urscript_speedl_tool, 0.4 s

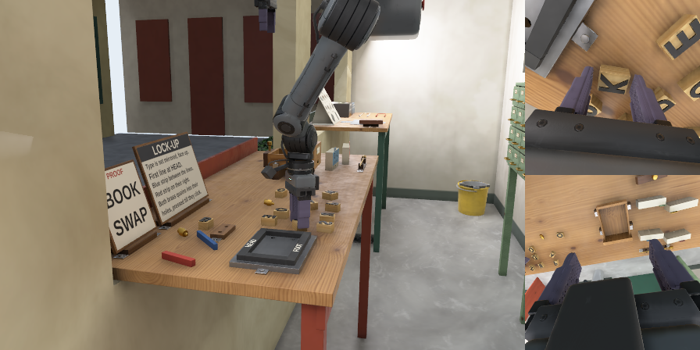R 19 -156 1873, 0 100 0, 29 0 96, 94. L 91 368 1178, 0 100 0, -24 0 97, 50. Base. Camera 395, 0 21 98, 100 1 0

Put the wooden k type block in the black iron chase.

speedl(in_tool([0.000, 0.000, 0.000, 0.00, 0.00, 0.00]), a=5) # right
rq_move(0) # right
speedl(in_tool([0.000, 0.000, 0.000, 0.00, 0.00, 0.00]), a=5) # left
rq_move(220) # left
set_base([0.000, 0.000, 0.000])
